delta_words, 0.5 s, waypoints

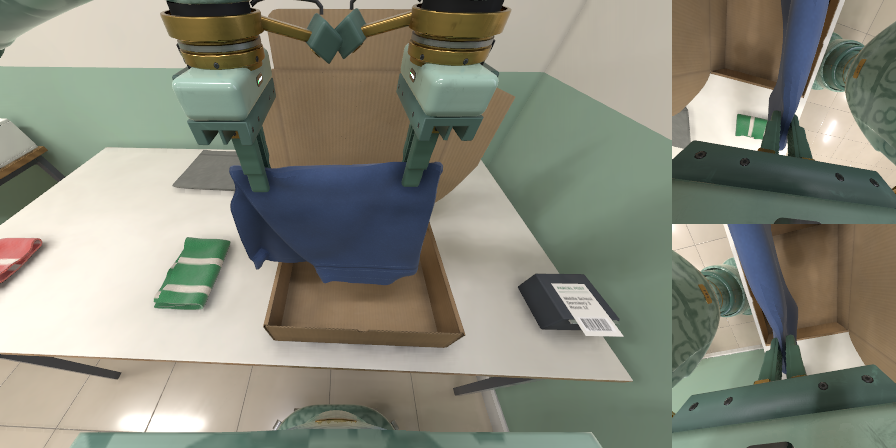R 94 170 235, 0 100 1, 0 -1 100, 7. L -94 172 228, -1 100 -1, 0 -1 -100, 11. Base. Head 0 49. Camera 566, 0 75 66, 100 0 0

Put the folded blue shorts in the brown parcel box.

R right 0 tipaway 0 close 3 L left 1 tipaway 0 close 6 B500439501
